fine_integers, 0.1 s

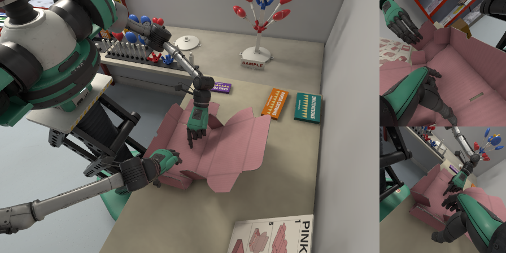R 403 -130 113, 1 -2 -100, -3 100 -2, 73, tips 15 3 124, 21 91 126, 3 91 125, -13 91 122, -28 92 108. L 418 101 12, 2 -2 -100, -2 100 -2, 75, tips 15 17 120, 15 -103 124, 6 -44 74, -10 -40 66, -22 -39 59. Base. Camera 670 -374 773, -30 53 -79, 92 37 -11
40336,-12978,11328,-448,31276,-280,7305,1456,280,12449,2072,9077,12556,347,9092,12517,-1271,9086,12182,-2770,9243,10802,41822,10082,1242,-340,31238,-329,7527,1484,1710,12032,1531,-10269,12447,633,-4364,7389,-999,-3994,6580,-2166,-3931,5949,0,0,0

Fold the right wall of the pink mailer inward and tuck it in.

40495,-13005,13858,-450,31295,12,7367,1463,290,12452,2067,9098,12554,351,9113,12519,-1278,9106,12182,-2775,9256,10797,41525,10437,-166,-304,31345,461,5979,1553,1623,12076,1671,-9146,12673,634,-4365,7399,-1001,-3994,6584,-2145,-3933,5959,4,3,1
